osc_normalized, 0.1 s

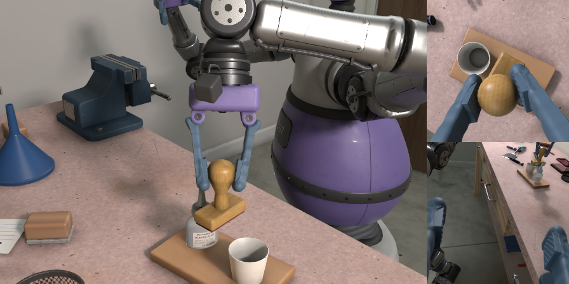R 413 -56 247, -31 91 -27, 95 29 -9, 100. L 414 589 149, 8 34 -94, 99 -12 4, 28. Camera 488 1107 447, -11 -90 -42, -99 12 0

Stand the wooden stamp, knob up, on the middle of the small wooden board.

[0.000, 0.000, 0.000, 0.000, 0.000, 0.000, -1.00, 0.001, 0.002, -0.005, 0.000, 0.000, 0.000, 0.99]
